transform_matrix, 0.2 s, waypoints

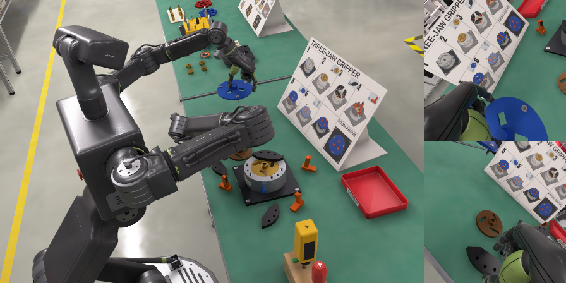R 346 39 40, 0 0 -100, 100 1 0, 27, tips 15 18 124, 15 76 126, 6 44 74, -10 40 66, -21 39 60. L 563 231 152, -14 9 -99, -80 57 16, 48, tips 15 -4 125, 15 -90 126, 6 -45 63, -10 -43 56, -22 -42 51. Base. Camera -37 -978 1003, 27 73 -63, 89 -44 -12
right matrix: -0.015 1.000 -0.001 0.346 1.000 0.015 0.002 0.039 0.002 -0.001 -1.000 0.040; gripper: 0.027; thumb: 0.015 0.018 0.124; index: 0.015 0.076 0.126; middle: 0.006 0.044 0.074; ring: -0.010 0.040 0.066; little: -0.021 0.039 0.060
left matrix: -0.578 -0.805 -0.135 0.563 -0.816 0.570 0.094 0.231 0.001 0.165 -0.986 0.152; gripper: 0.048; thumb: 0.015 -0.004 0.125; index: 0.015 -0.090 0.126; middle: 0.006 -0.045 0.063; ring: -0.010 -0.043 0.056; little: -0.022 -0.042 0.051
base: 0.000 0.000 0.000

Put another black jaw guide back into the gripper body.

right matrix: -0.015 1.000 -0.002 0.347 1.000 0.015 0.002 0.038 0.002 -0.001 -1.000 0.030; gripper: 0.031; thumb: 0.015 0.015 0.124; index: 0.015 0.078 0.126
left matrix: -0.578 -0.805 -0.137 0.563 -0.816 0.570 0.096 0.231 0.001 0.167 -0.986 0.152; gripper: 0.033; thumb: 0.015 -0.023 0.125; index: 0.016 -0.068 0.125; ring: -0.011 -0.043 0.056; little: -0.021 -0.041 0.052
